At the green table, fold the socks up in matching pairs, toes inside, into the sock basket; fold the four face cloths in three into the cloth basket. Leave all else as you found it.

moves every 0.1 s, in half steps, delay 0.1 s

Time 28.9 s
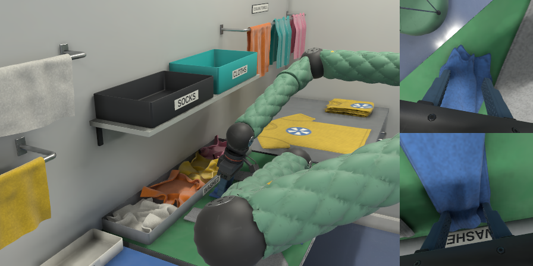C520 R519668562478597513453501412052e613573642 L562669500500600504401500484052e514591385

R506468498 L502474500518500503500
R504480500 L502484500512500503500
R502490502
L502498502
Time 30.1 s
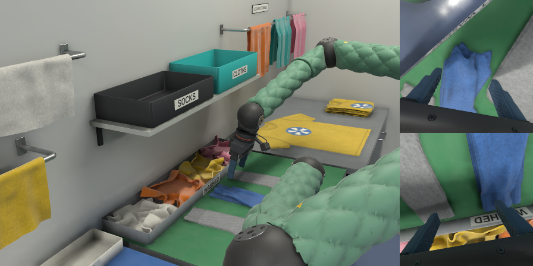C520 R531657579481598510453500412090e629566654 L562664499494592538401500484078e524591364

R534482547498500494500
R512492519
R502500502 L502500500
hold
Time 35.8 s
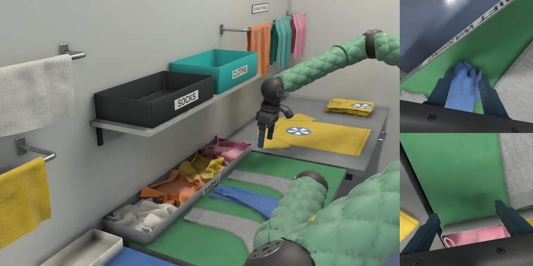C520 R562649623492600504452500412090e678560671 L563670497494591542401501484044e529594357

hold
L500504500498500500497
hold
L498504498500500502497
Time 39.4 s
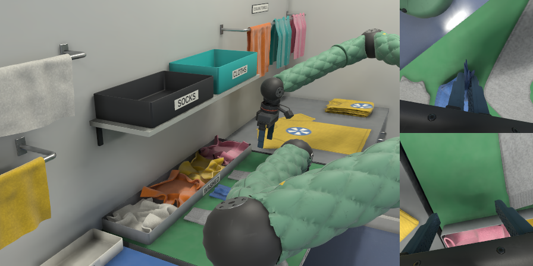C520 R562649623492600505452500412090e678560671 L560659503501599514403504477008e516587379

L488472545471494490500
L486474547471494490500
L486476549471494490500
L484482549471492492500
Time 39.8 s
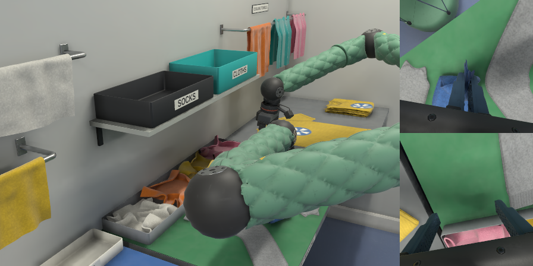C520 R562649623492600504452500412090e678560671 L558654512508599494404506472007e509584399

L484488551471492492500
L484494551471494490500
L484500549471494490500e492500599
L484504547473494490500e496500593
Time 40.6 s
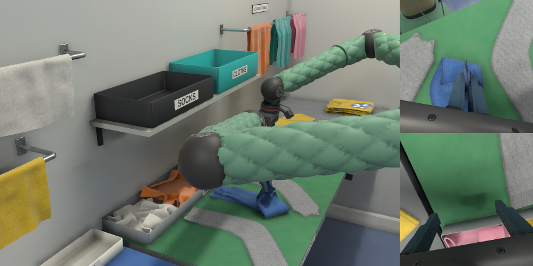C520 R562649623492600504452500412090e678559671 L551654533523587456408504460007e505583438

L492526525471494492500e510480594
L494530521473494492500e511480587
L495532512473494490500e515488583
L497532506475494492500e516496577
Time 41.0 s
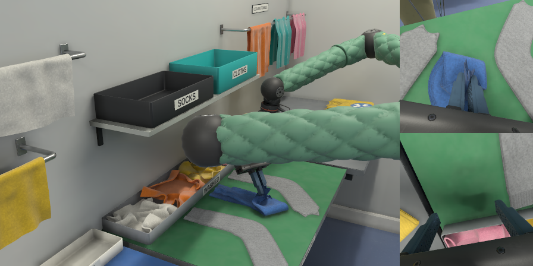C520 R562649623492600504452500412090e678560671 L549660540531574440410502456007e506578455

L500518502486496495500e512502551
Le506506524
L502498496
hold
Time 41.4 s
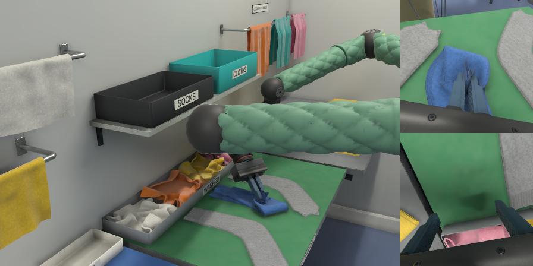C520 R562649623492600504452500412090e678559671 L549664541536564432412500453007e508576464

hold
hold
L500498498500500500540
L500498498500500500540
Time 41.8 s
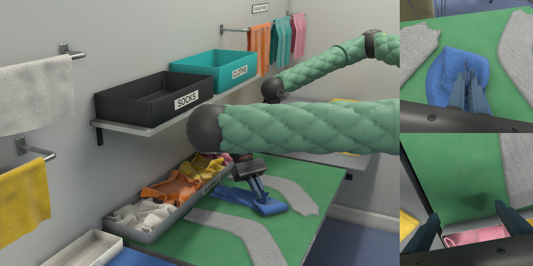C520 R562649623492600504452500412090e678560671 L549664541536564433412500453007e508576464

L502498498500500500540
L502498498500500500537
hold
hold
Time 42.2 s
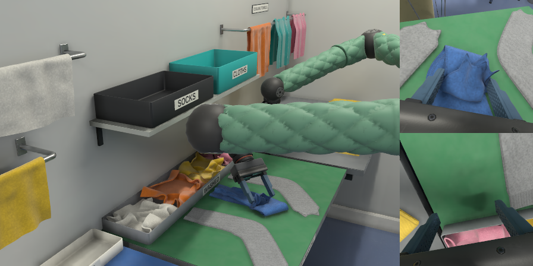C520 R562649623492600504452500412090e678560671 L549665541536564432412500453070e508576464

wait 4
L500498496
L498500494
hold
hold
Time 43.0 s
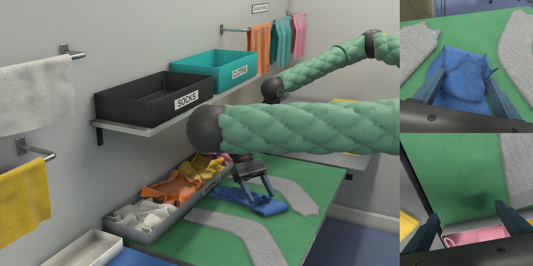C520 R562649623492600504452500412090e678559671 L548665540536564432412500453070e508576464

hold
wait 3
L493482509e506480528
Re490510499 L486466519e507452538
L482458524502498502500e507456534
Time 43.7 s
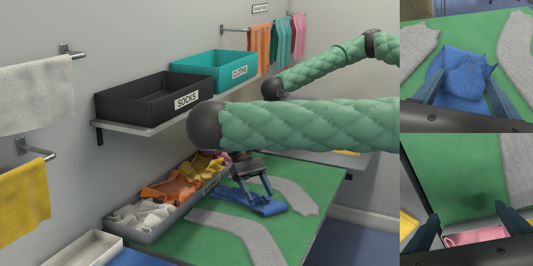C520 R562648623492600504452500412090e678559671 L547663542536564432412500453070e508575465

L483464515504498504500e503478514
L482460499513496507500e495476482
L480466480519494510500e488476455
Re490510499 L479470468521490514500e487470439
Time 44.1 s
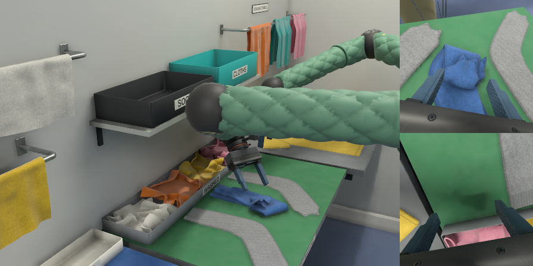C520 R562649623492600504452500412090e678560671 L543655544535569437413500451070e508565465

L479470466523490516500
L481470465525490516500
L479466466525492516500
L479472460525490516500e493496412
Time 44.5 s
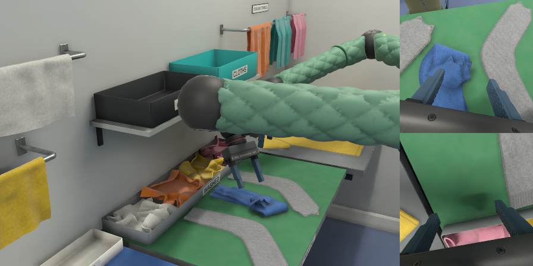C520 R562648623492600504452500412090e678560671 L539649537530583453417499445070e505557449

L476474454525488516500e494502402
L475482438524486518500e499496396
L472486422522486520500
L473494412522484520500
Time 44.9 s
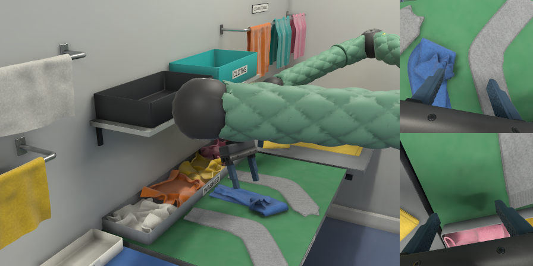C520 R562649623492600504452500412090e678559671 L534645527522593471422499438070e504553427

L470492408522482520500
L472496406522482520500e527500365
L472496406522482520500e535502365
L470492406522482520500e543506364
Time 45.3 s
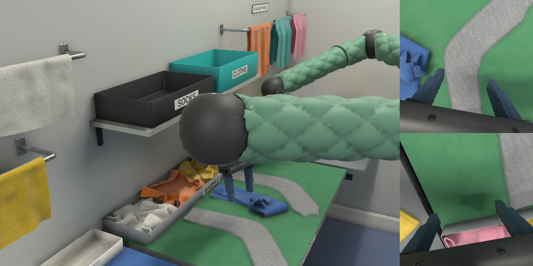C520 R562649623492600504452500412090e678560671 L527645508510599488430499428070e508553398

L473492412520484518500e546512380
L483496443511490513500
L496498476
hold
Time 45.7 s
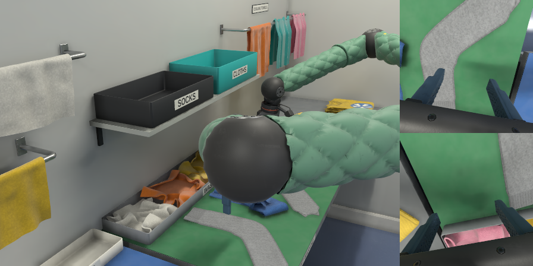C520 R562648623492600505452500412090e678560671 L523644493500600500437500422070e518554372

hold
hold
hold
hold
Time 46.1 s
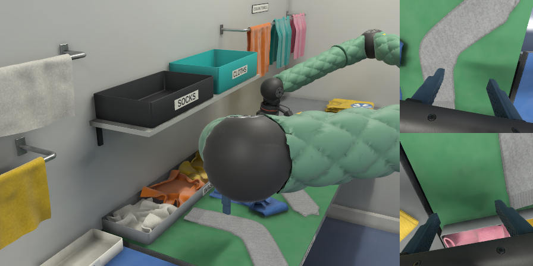C520 R562649623492600504452500412090e678560671 L523644493500600500437500422070e518554372

L502496500
hold
hold
hold
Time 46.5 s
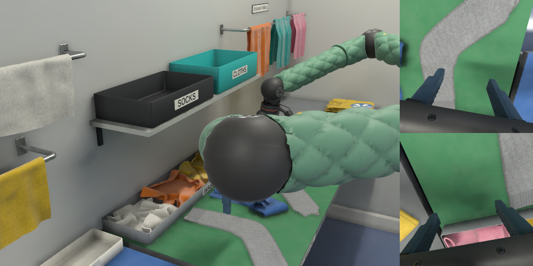C520 R562649623492600505452500412090e678560671 L523643493500600500437500422070e518554372

hold
L503506540504498504522
L505516582507494507500
L505522606507494509500e455508612
L503522606505494510500e459508614
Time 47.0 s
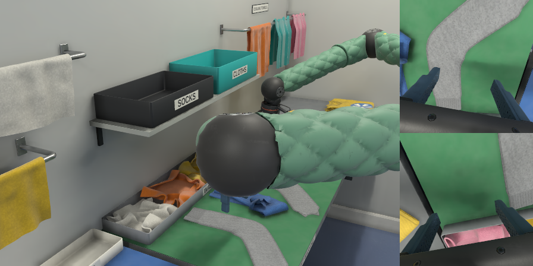C520 R562648623492600505452500412090e678560671 L523645501498600502439500421092e514554380

L502520602507494509500e467510611
L504518600507492511500
L504518596507492511500
L504518598507494509500
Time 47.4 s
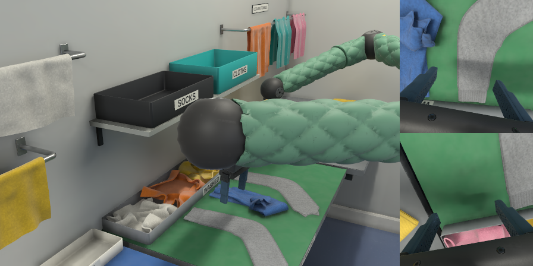C520 R562649623492600504452500412090e678561671 L523651523490599505443499418092e507556402

L502520596507494509500e485522608
L497522591507494507500e490520601
L490522577504494506500e493520585
Re488506499 L483526562502496502500e498528568
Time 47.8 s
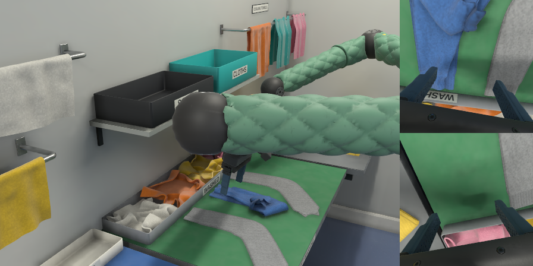C520 R562648623492600504452500412090e678560671 L523655544484598509447499415092e504558424

L477522556502496500500e499528560
L478530550502496498500e501536556
L476520546500496496500e500526552
L479522540500496494500e502524550
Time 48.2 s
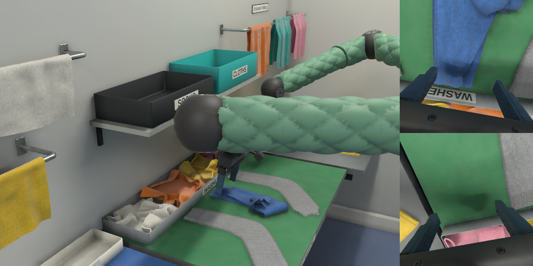C520 R562649623492600504452500412090e678560671 L519661557484598509450499413092e504563436

L484524529497496490500
L489522517495498488500
L491520509493500487500
L494518502493500487500
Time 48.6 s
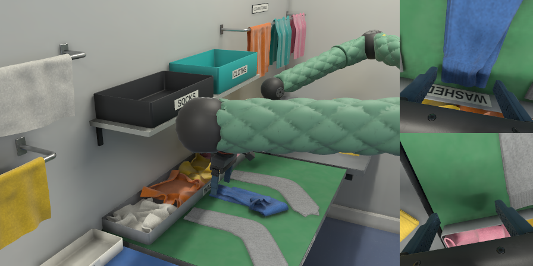C520 R562649623492600504452500412090e678560671 L515666564490599506452500412092e504567443

L498516500495500490500
L500512498
L500510498
L500508496500500500500
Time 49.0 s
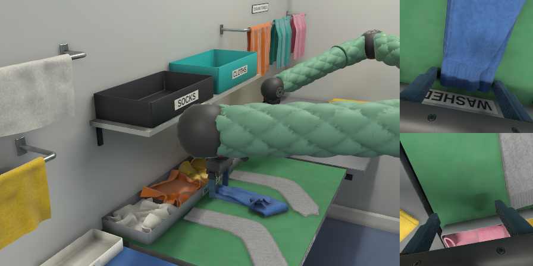C520 R562649623492600504452500412090e678560671 L515670565497600502452500412092e505571445

hold
hold
L502502498500500500497
hold
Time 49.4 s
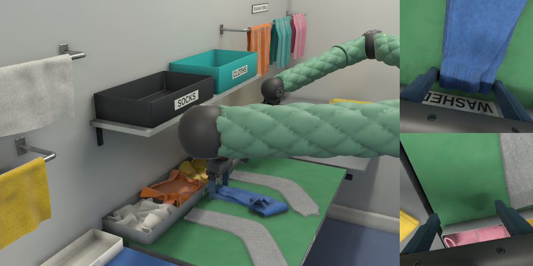C520 R562649623492600504452500412090e678560671 L514671565497600502452500412092e505571446

hold
L500502496500500500497
hold
L500502496500500500497
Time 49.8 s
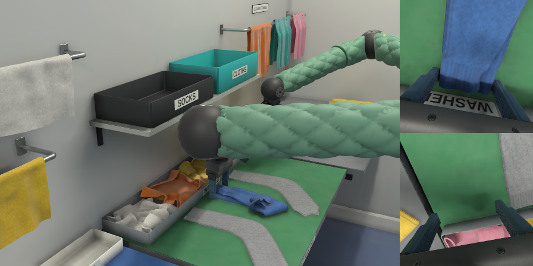C520 R562649623492600504452500412090e678560671 L514671565497600501452500412087e505571446

hold
L502502498502500502497
hold
L502502498500500500497
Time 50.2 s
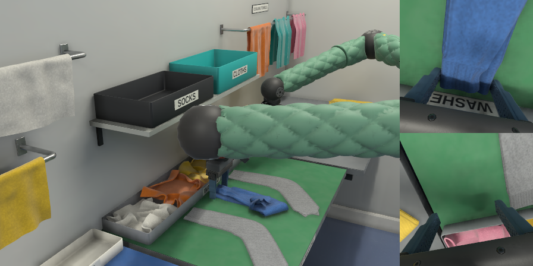C520 R562649623492600504452500412090e678560671 L514671565497600502452500412081e505571446

hold
L500502496500500500497
hold
L500502496500500500497
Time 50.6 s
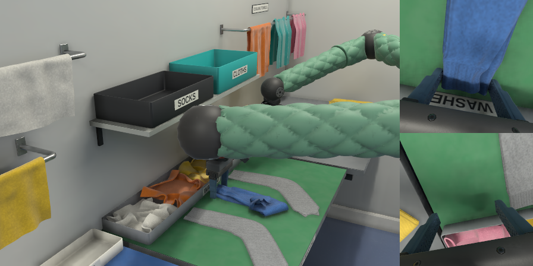C520 R562649623492600504452500412090e678560671 L514671565497600501452500412075e505571446

hold
L502502498500500502497
hold
L502502496500500500497
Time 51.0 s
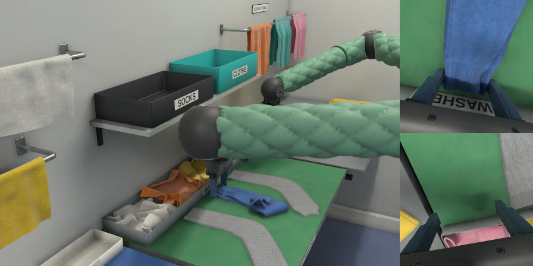C520 R562649623492600504452500412090e678560671 L514671565497600501452500412070e505571446

hold
L502502498500500500497
hold
L502502498500500500497
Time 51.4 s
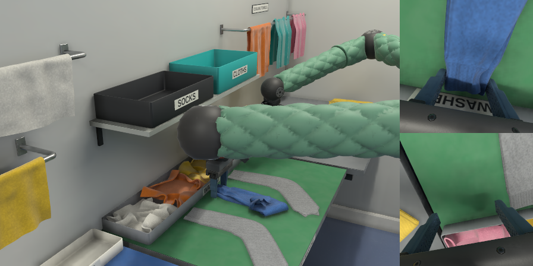C520 R562649623492600504452500412090e678560671 L514671565497600501452500412064e505572446

hold
L502502498502500502497
hold
L502502498500500500497
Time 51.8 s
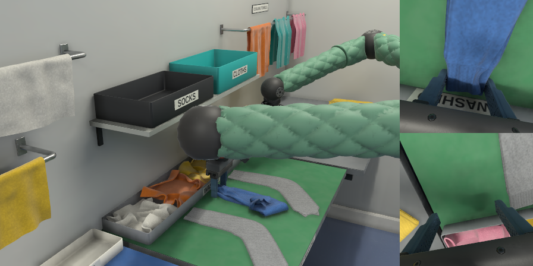C520 R562649623492600504452500412090e678560671 L514671565497600502452500412059e505572445

hold
L502502498500500500497
hold
L500502496500500500497
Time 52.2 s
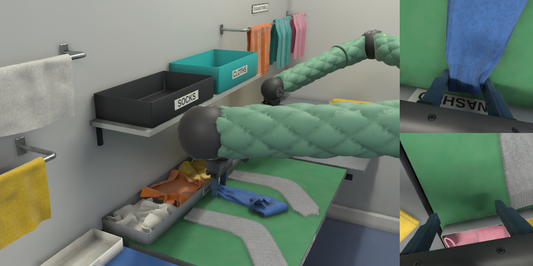C520 R562649623492600504452500412090e678560671 L514671565497600501452500412053e505572446

hold
L500502498500500500497
hold
L502502498502500502497
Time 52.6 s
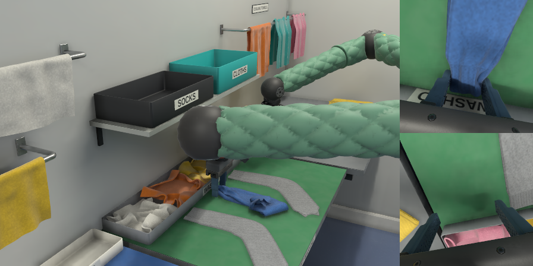C520 R562649623492600504452500412090e678560671 L514671565498600501452500412047e505572446

hold
L502502498500500500497
L502502498500500500500
L502502498500500500497
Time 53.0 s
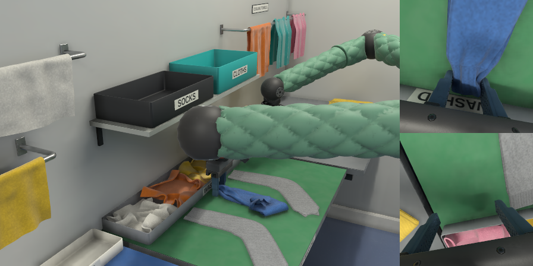C520 R562649623492600504452500412090e678560671 L514671565497600501452500412042e505572446

hold
L500502498500500500497
hold
L500502498502500502497
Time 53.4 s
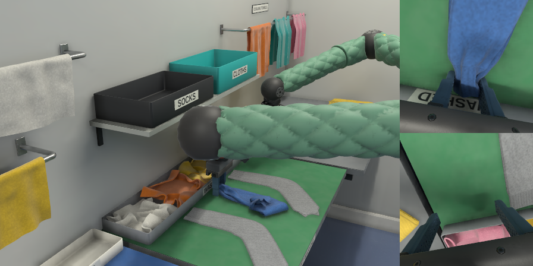C520 R562649623492600504452500412090e678560671 L514671565498600501452500412036e505572446

hold
L500502498500500500497
hold
L502502498500500500497
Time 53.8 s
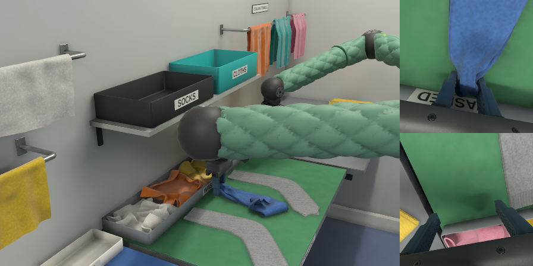C520 R562649623492600504452500412090e678560671 L514671565498600501452500412030e505572445

hold
L502502498502500502497
hold
L502502498500500500497
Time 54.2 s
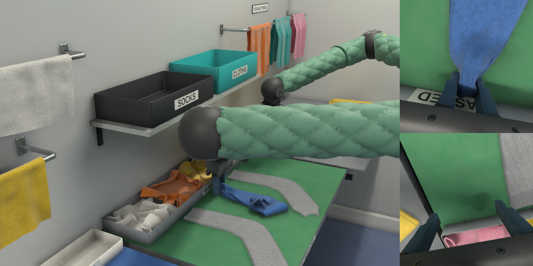C520 R562649623492600504452500412090e678560671 L514671565497600502452500412025e505572445

hold
L502502498500500500497
Le501506512
Re488502499 L500502498502500500497
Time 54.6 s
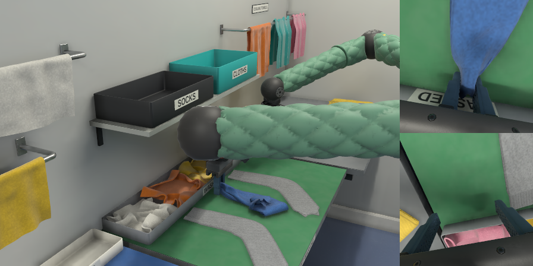C520 R562649623492600504452500412090e678560671 L514671565497600501452500412019e505572446

hold
L502502498500500500497
hold
L504502500500500500497
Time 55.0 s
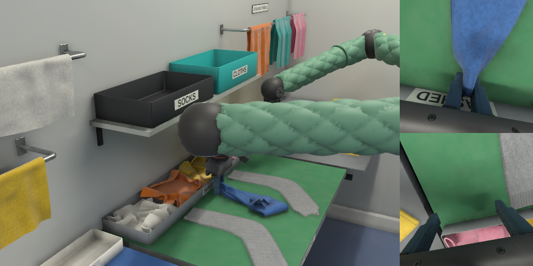C520 R562649623492600505452500412090e678560671 L514671565497600501452500412013e505570446

L504498500502500502496
L506482496509506507497
L507462493515510513500
L511450487517512517497
